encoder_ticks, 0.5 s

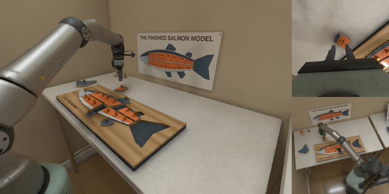R joints 10 57 2 46 -1 77 74, 729 -110 901, 0 0 -100, -99 -13 0, 32. Torso joints 444. Base. Camera -146 -339 1172, 91 7 -42, 7 -100 -2
2158,2696,2066,2576,2033,2920,2891,32,444,0,0,2048

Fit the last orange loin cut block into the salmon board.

2157,2702,2065,2586,2034,2904,2892,32,444,0,0,2048
